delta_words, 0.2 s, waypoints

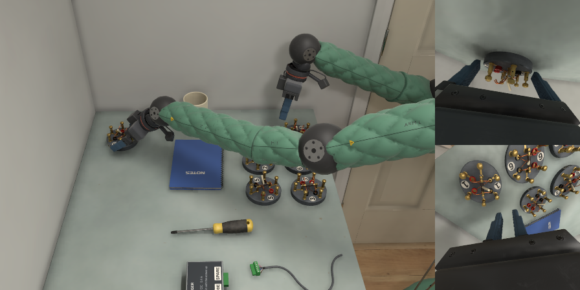R 201 856 1131, -22 96 -18, -20 -22 -95, 22. L -297 945 1133, -69 67 27, -36 0 -93, 110. Camera 1769, 0 66 76, 100 0 0

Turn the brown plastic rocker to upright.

R right 0 L left 6 down 6 away 2 tipaway 0 close 22
